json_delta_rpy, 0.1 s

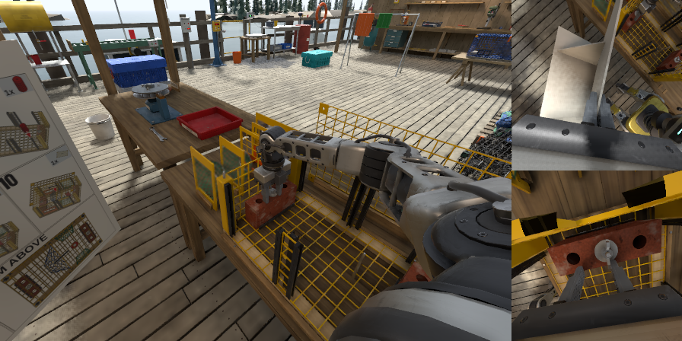R 489 -449 860, 0 -3 -100, -1 -100 3, 46. L 362 126 1301, 19 -28 -94, -83 -56 0, 3. Base. Head -40 36. Camera 107 -59 1357, 62 -52 -59, -64 -77 0

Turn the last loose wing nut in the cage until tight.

{"right": {"grip": 0.40}, "left": {"grip": 0.00}, "base": {"forward": 0.0, "left": 0.4, "turn_left": 0.1}}
